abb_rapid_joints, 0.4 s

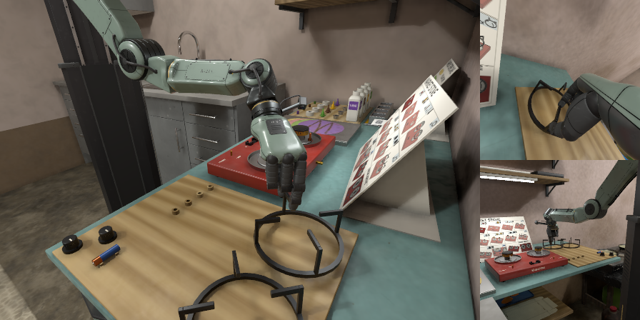R joints -49 32 57 -40 -65 64, 617 449 87, 14 -2 -99, 99 -9 14, 24, tips 19 26 148, 19 86 150, 8 52 77, -13 50 69. Torso joints 755. Base. Camera 1005 258 373, -88 21 -43, 26 97 -4
MoveAbsJ [-49.4,31.5,57.1,-39.9,-64.6,64.3], vmax, fine, tool0;
g_MoveTo 24.1;
Set_thumb [19.0,25.8,148.4];
Set_index [19.5,85.7,149.8];
Set_middle [8.1,52.3,76.6];
Set_ring [-13.4,49.8,69.0];
Set_torso [755.0];
Set_base [0.0,0.0,0.0];

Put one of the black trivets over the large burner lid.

MoveAbsJ [-49.6,31.1,59.0,-40.0,-65.6,63.6], vmax, fine, tool0;
g_MoveTo 9.9;
Set_thumb [20.6,45.3,144.3];
Set_index [21.9,67.5,145.7];
Set_middle [8.1,54.3,76.1];
Set_ring [-13.4,50.8,67.4];
Set_base [-0.1,0.0,0.0];
